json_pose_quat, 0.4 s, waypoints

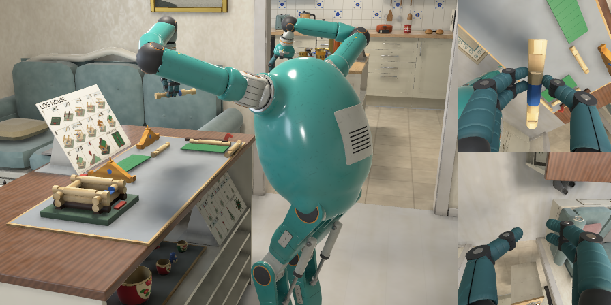R 402 -394 286, 28 -11 -95, 83 52 19, 34, tips 0 -26 145, 12 25 147, -12 25 147. L 406 267 302, 0 -1 -100, 95 -31 1, 17, tips 0 18 145, 12 -16 146, -12 -16 146. Base. Camera -1025 1526 669, 64 -71 -30, -74 -67 -1
{"right": {"position": [0.402, -0.394, 0.286], "rotation": [0.151, 0.489, 0.859, 0.023], "gripper": 0.034, "thumb": [0.000, -0.026, 0.145], "index": [0.012, 0.025, 0.147], "middle": [-0.012, 0.025, 0.147]}, "left": {"position": [0.406, 0.267, 0.302], "rotation": [0.004, 0.808, 0.589, 0.000], "gripper": 0.017, "thumb": [0.000, 0.018, 0.145], "index": [0.012, -0.016, 0.146], "middle": [-0.012, -0.016, 0.146]}, "base": [0.000, 0.000, 0.000]}

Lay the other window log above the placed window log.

{"right": {"thumb": [0.000, -0.026, 0.146]}, "left": {"position": [0.355, 0.399, 0.261], "rotation": [0.004, 0.732, 0.681, -0.001], "gripper": 0.002, "thumb": [0.000, 0.008, 0.142], "index": [0.012, -0.009, 0.143], "middle": [-0.012, -0.008, 0.143]}}
